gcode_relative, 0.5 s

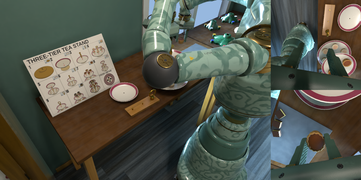R 413 -201 203, -1 -1 -100, 91 42 -1, 37. L 360 225 359, 0 1 -100, 84 -55 -1, 52. Base. Camera 119 848 752, 37 -64 -67, -87 -50 0

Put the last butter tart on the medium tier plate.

T1 G91 G1 X17.0 Y105.3 Z-2.8 A0.2 B-0.2 C-0.9 S35.5
